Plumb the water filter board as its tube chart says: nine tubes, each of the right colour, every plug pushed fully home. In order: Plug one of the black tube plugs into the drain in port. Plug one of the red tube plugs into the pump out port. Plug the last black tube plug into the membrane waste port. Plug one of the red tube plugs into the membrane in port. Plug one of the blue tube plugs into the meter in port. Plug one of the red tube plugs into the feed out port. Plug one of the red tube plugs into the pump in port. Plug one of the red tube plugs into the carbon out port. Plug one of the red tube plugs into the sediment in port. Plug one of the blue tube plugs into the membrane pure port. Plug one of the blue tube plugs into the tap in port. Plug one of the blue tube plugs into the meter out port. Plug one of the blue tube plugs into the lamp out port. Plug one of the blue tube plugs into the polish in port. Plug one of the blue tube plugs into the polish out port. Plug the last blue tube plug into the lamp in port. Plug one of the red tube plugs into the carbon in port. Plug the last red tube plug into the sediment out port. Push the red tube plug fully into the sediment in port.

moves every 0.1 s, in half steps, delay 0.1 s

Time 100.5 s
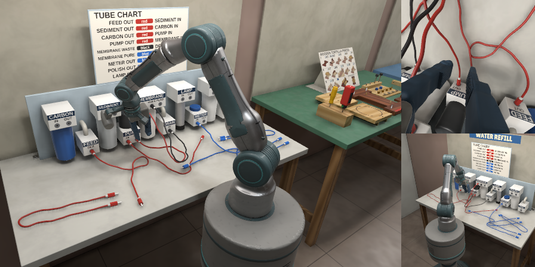C529 R442666537508596526414520453032e508548481

R605442507490522517500
R613468534492524517500
R616486554493524519500
R613500567494524518500
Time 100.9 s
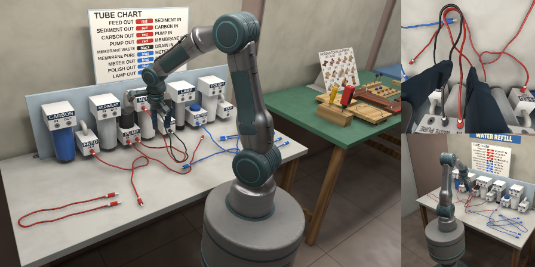C529 R464652536498598518405504468032e529538474

R611506574496524518500
R604518578498524517500
R594528582499524519500
R581548588499524519500
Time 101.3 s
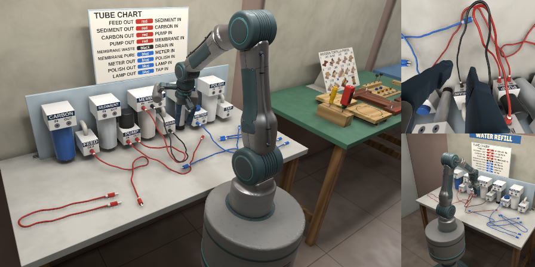C529 R483653549489598516402491483032e538537476

R568562592501524518500
R551578592503524518500
R538588587505524519500
R526600580505524519500
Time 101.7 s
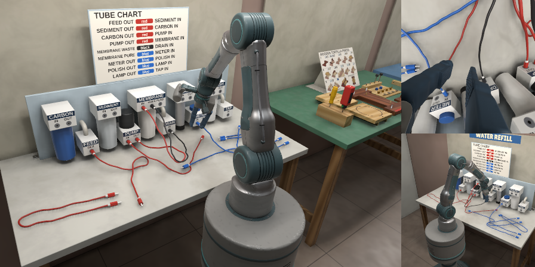C529 R499666570476596517403475501032e540541491

R520602575505524517500
R518588566504520514500
R519566555505512509500
R525528545
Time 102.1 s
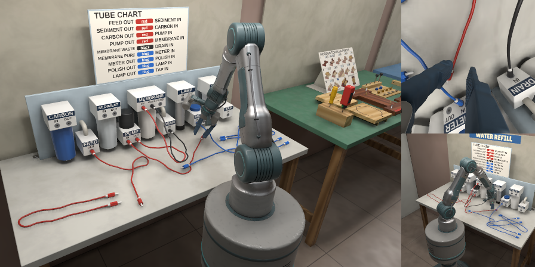C529 R504685585467592523408464516032e539552512

R530498535502502501500
R522486521
R508492506
R500498500
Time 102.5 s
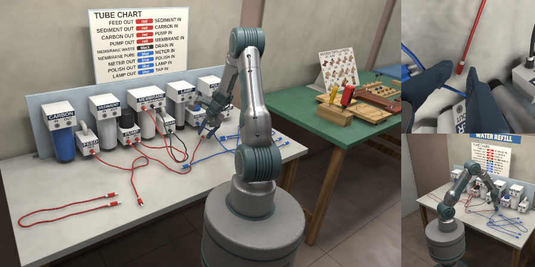C529 R509688593466591525410461517032e542556517

hold
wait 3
R498498499
R496498499
hold
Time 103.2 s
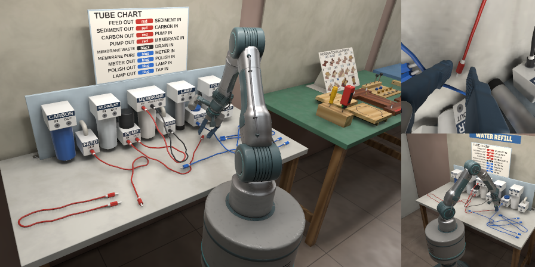C529 R509688593466591525409461517032e542556517

R499498498
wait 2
R503506497500502500485
R505512495
R505520495500502500500
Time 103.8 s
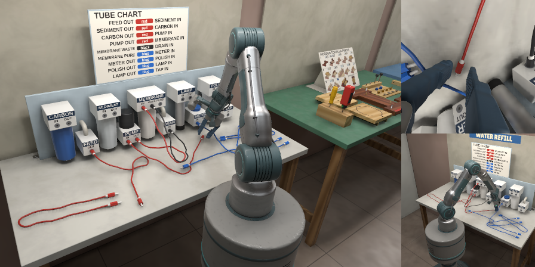C529 R509689593466591525410461518032e542556518

R503520497
R501522498
R499518498
R499516498
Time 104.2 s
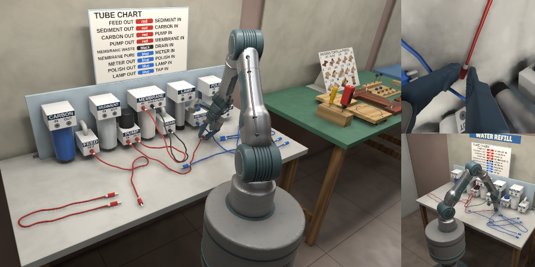C529 R509693593466591525410461519017e542558520

R499512498
R499508498
R498508499500500500500
hold
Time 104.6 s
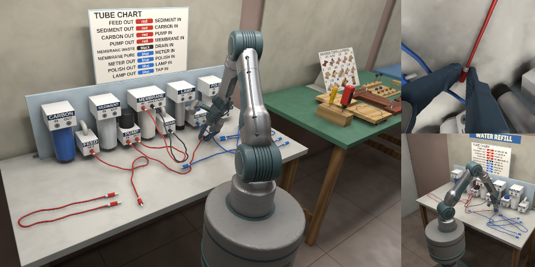C529 R510695593467591526410462519015e541559521

hold
R498506499501500502494
hold
hold
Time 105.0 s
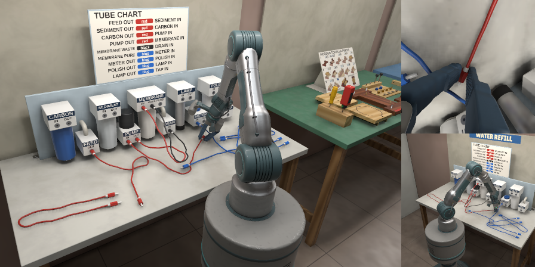C529 R510695593468591525409462519015e541559521

hold
hold
R498504499500500500497
hold
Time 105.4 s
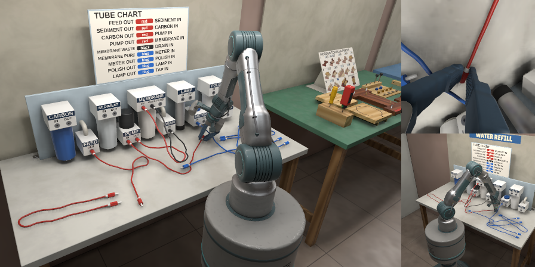C529 R510695593467591526410462519012e541559522

hold
R498496499
R498490499500500500506
hold
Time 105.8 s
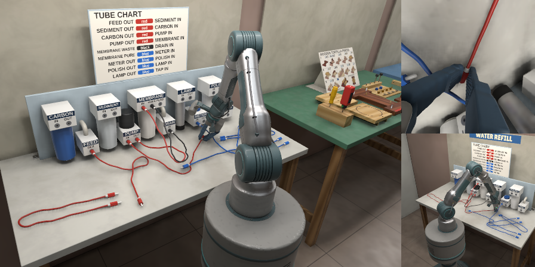C529 R510695593467591525410462519011e541559521

hold
hold
hold
R500496500501508502500
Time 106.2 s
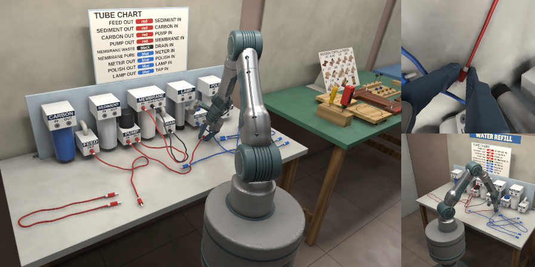C529 R509694593467591525409462519017e541559521

R502496501501514502500
R502498499500512500500
hold
hold
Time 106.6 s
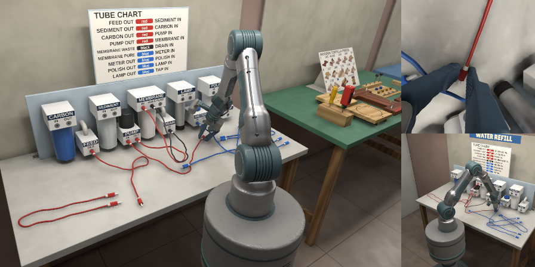C529 R510694593468591528411461525017e541558520

hold
R499504498
R499510498
R499510498
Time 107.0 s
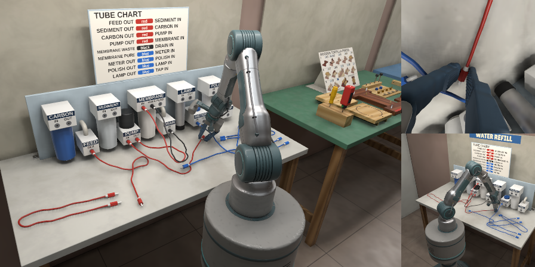C529 R510695593469591528411462525017e541559521

hold
hold
hold
R498508499502500501493
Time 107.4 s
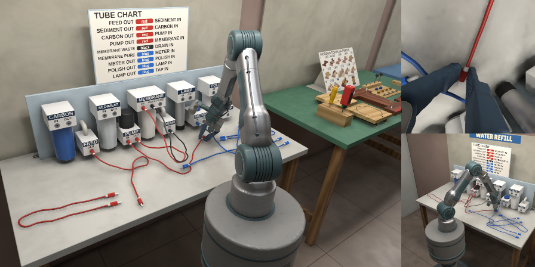C529 R510695593469591527411462526016e541559521

hold
hold
hold
hold
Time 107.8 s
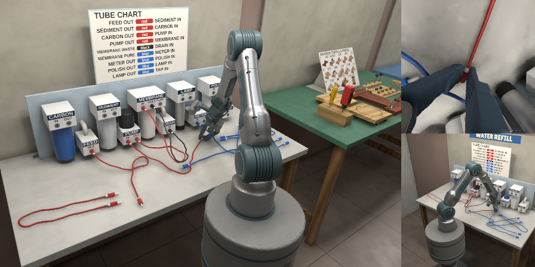C529 R510695593469591528411462525011e540559521

hold
R501482489
R508458475500498500500
R517430446499494498500
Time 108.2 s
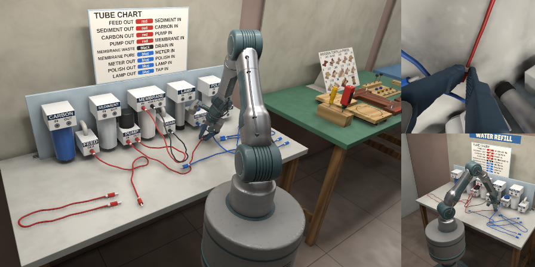C529 R510693592469591528411462525007e541558520

R520420426499490496500
R514446444499492496500
R504480476
hold
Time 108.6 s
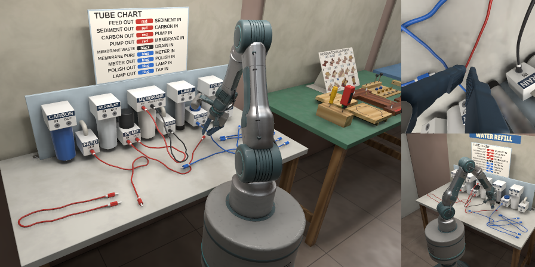C529 R513681582469591527409463521007e544548506

hold
hold
R501498498500500500525
R499498498
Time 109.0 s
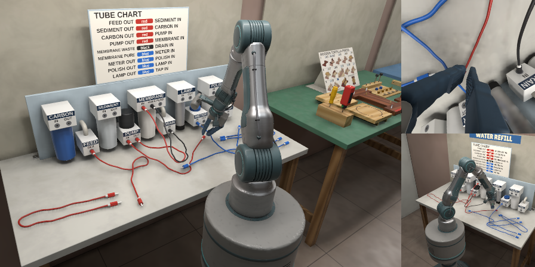C529 R513682581469592526409464521007e544548506

hold
hold
hold
hold
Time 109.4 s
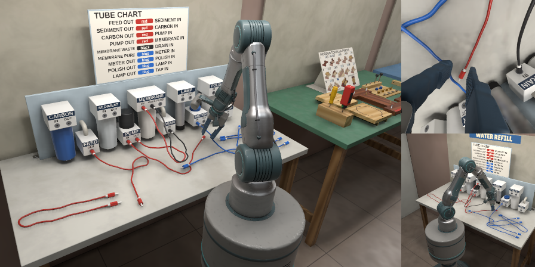C529 R513682582469592526409464521032e544548506

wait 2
R483508507499510498500
R469520517498520499500
R465532524497524497500
R478532525497524497500
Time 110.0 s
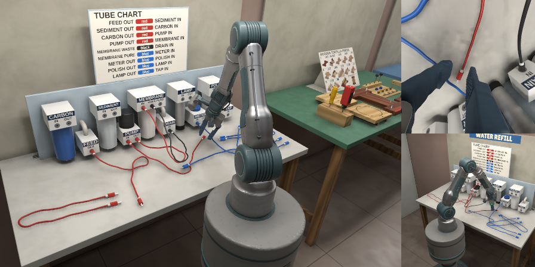C529 R509685584473592527411465529032e541549508

R490520515
R497506505500506500500
hold
hold
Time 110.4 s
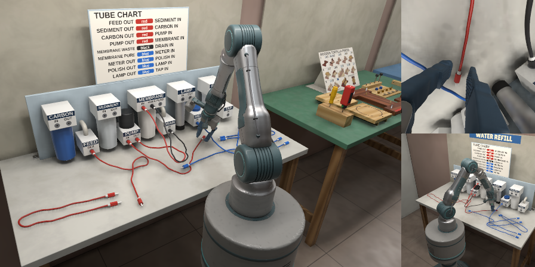C529 R507689587476593528414467538032e538553513

hold
R505504505500500500485
R511512511
R515518517500498500500
R511520518
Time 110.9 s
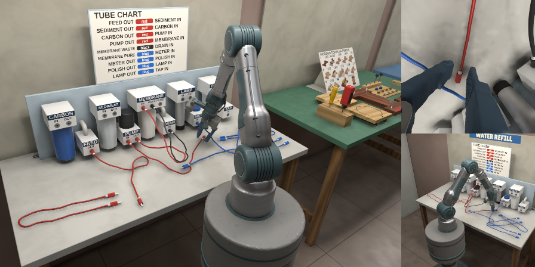C529 R508690588476593528414467538023e538554514

R508520514
R507518512
R507516511
R504512507
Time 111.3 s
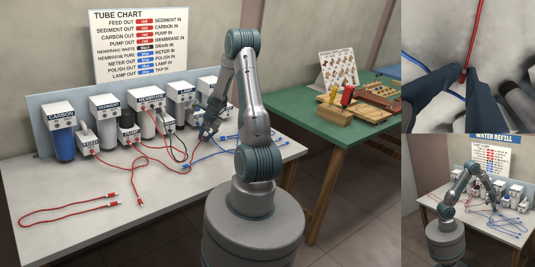C529 R510694591476593528413467537017e538557519

hold
R501506502
hold
R499506502502500501500
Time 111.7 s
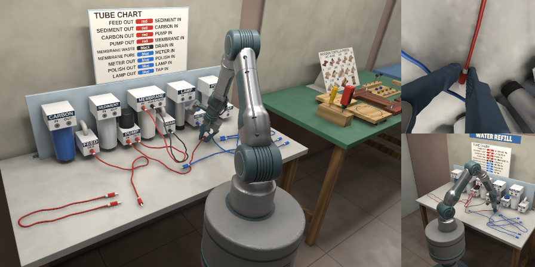C529 R510695592476593527413467537016e538558520

hold
hold
hold
hold
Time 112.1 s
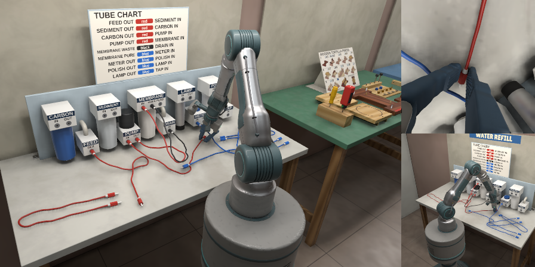C529 R511695592476593528413467537016e538558520

R499506502502500501493
hold
hold
hold
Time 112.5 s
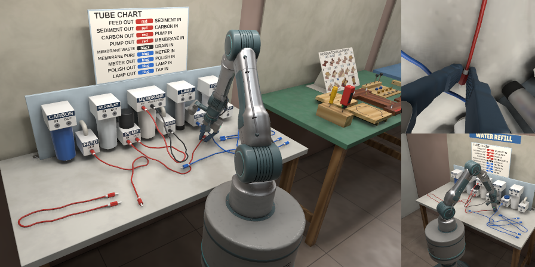C529 R511695592476593528413467537013e539558520

hold
R499504502502500499496
hold
hold
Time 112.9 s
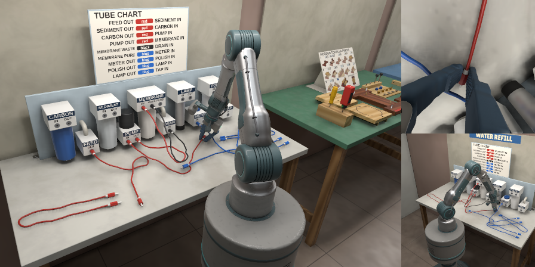C529 R511695592476593528413466537012e539558520

hold
R503484489
R510460475500498500500
R517430446499494498500
R520414420499488496500
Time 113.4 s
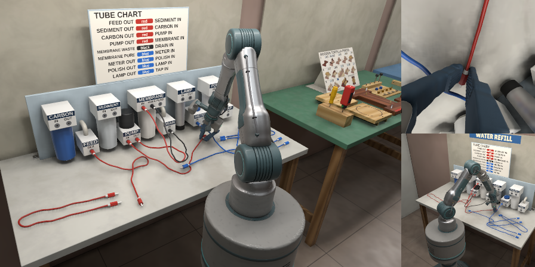C529 R511693591476593528413466536012e540556517

R519412402497484495500
R517418394497482495500
R516424390497482495500
R514426389497482495500
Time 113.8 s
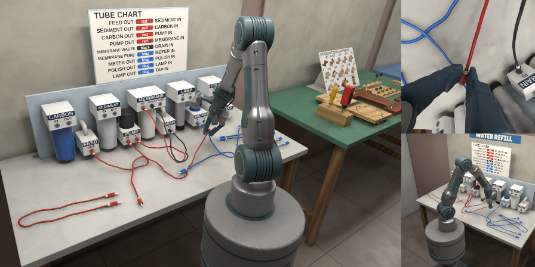C529 R515676573476594526409469528012e544543496

R514426389494482493500
R512426389494482493500
R500424390496482493500
R483424391497482495500
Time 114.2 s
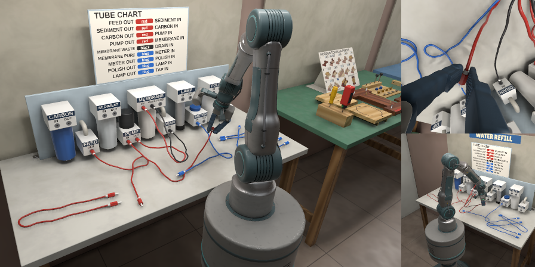C529 R519661551477595522405473517012e549535470

R462426396497482495500
R444428405497482495500
R424432417496482493500
R410436425497480495500
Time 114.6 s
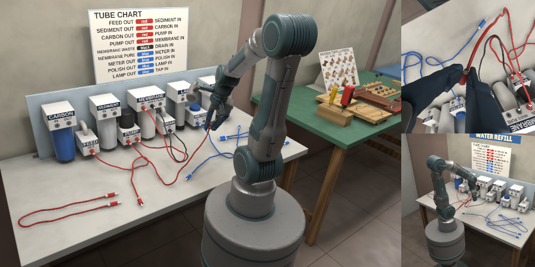C529 R512647531479596519403477506012e557534444

R403438431497480497500
R401440433497482497500
R396446437497482497500
R391452440497482497500
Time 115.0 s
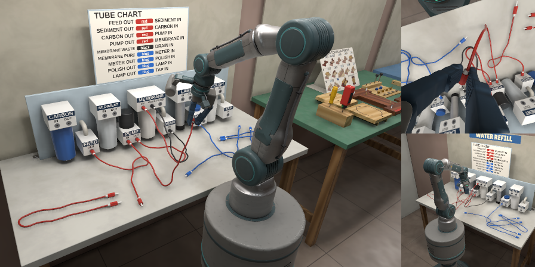C529 R494634516481597516402482494012e565536441

R384462446497482497500
R379472452499482496500
R375484457499482496500
R372490462499482496500
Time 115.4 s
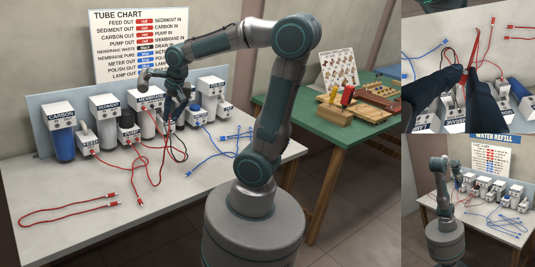C529 R472627505484598513403486482012e559534451

R371496466499482496500
R371498468499482496500
R372498470501482498500
R372498472501482498500
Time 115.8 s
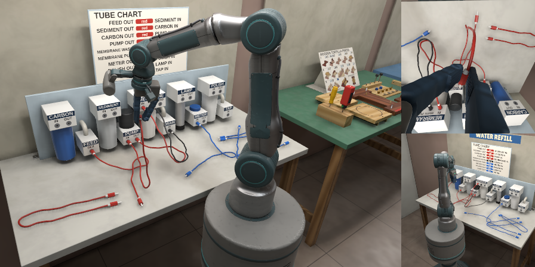C529 R446626498487598512405491470012e540535460

R372504476501482498500
R370512485501482496490
R374524501501482496500
R377534514501482498500
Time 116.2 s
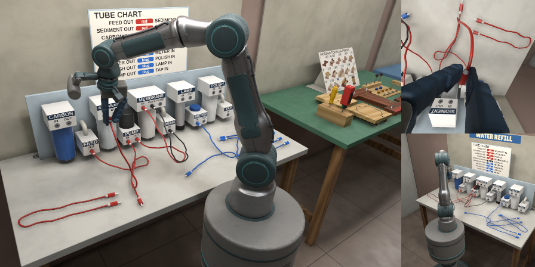C529 R420627493489599511409494458012e517541464

R387546532501482498500
R394556545504482499500
R403562557504484499500
R413558561504486499500
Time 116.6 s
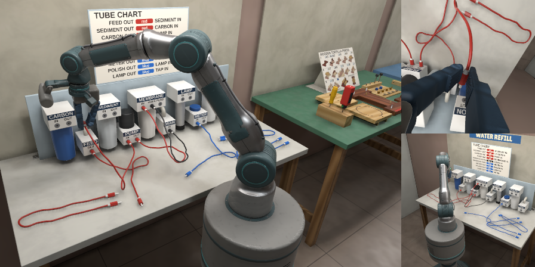C529 R396636498491599511415498447012e493554470

R436548556502490499500
R460534544
R482516526
hold
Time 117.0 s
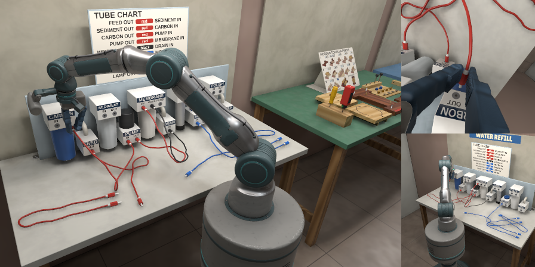C529 R383646508492599511419500441012e479569477

R502498499
hold
hold
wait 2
R504496501
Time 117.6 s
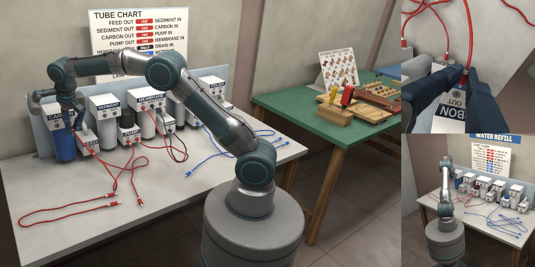C529 R381647510491599512419500441012e478570477

hold
hold
hold
R500496506
R496494516499502498500
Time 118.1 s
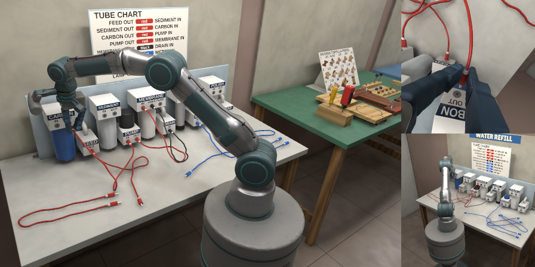C529 R381647511491599512419500441012e478570477

R493496520
R490496517
R493496512
R495494512501500502500
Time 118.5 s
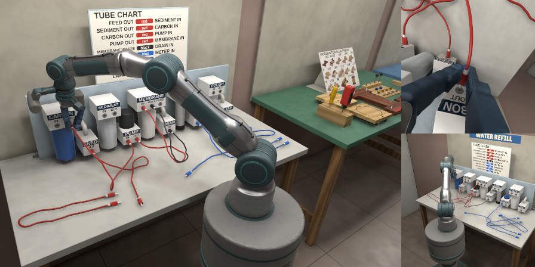C529 R379647514493599511419501442012e475574479

R495496512
R495498512
R493498514
R492494517
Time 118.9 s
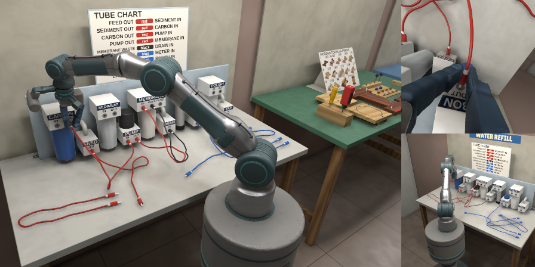C529 R378647516492599511419500442012e474576481

R491494519
R491494519
hold
R493496519
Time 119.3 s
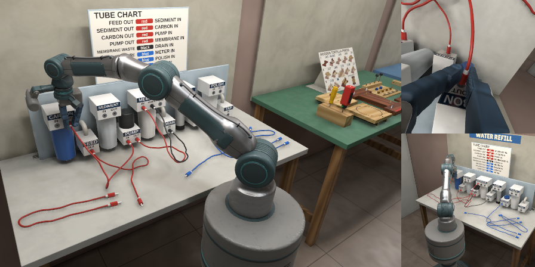C529 R377647517493599511418500442012e471580482

hold
hold
R489496522
R485496523
R486496524
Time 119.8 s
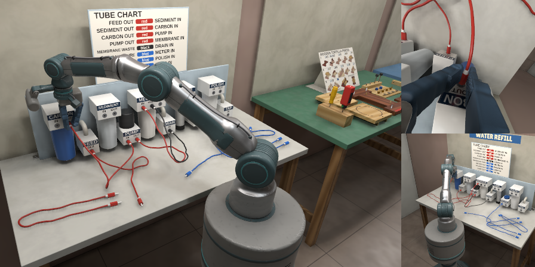C529 R377647517494599510418501442012e471581483

hold
hold
hold
hold
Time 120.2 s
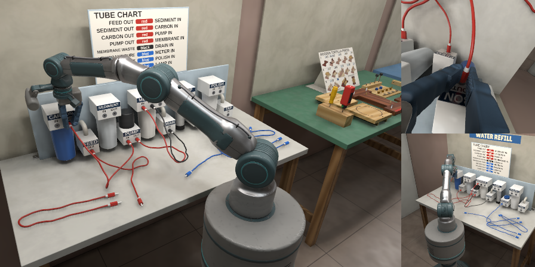C529 R376647518493599510418500442012e470582483

R489496520
R487496522
R487496522
hold
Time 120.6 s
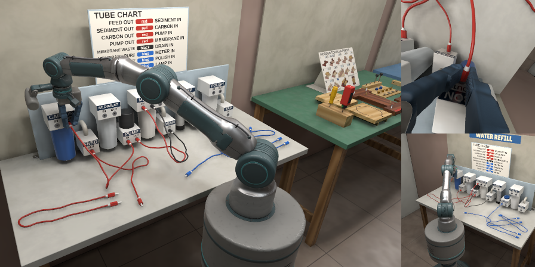C529 R375647519494599510418501442012e469584483

hold
hold
hold
R496496509
R501496502503498503510
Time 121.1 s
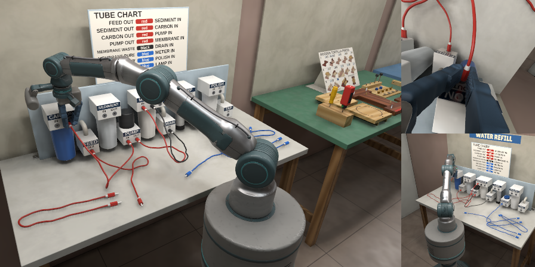C529 R375647519493599510418501442012e469584484

R502496499
hold
hold
R506496498501500502500
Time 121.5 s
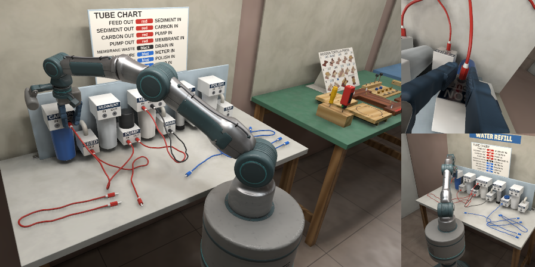C529 R375647519492599511419500442022e471581483

R505494495
R504492491
R504494491
hold
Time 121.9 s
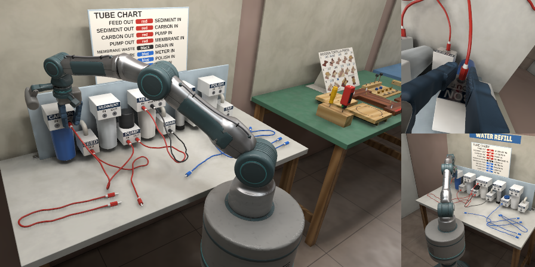C529 R375646519492599511419500442022e471580482

hold
hold
R505500497497502497500
R509504494493502496500
R511508493492502494500
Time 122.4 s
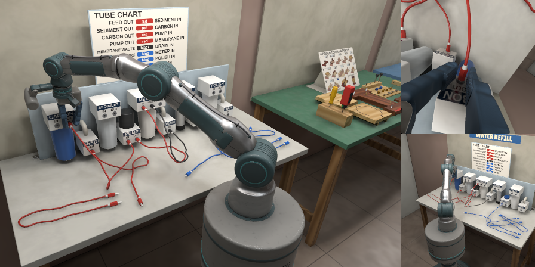C529 R376646518493599510418500442022e471580482

R511504495493502496500
hold
R506500498498500499500
R503498497
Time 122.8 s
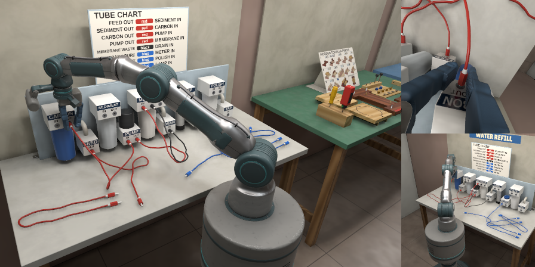C529 R377648517496600506418500443022e470583483

R503498497500500500478
hold
R504496499
hold
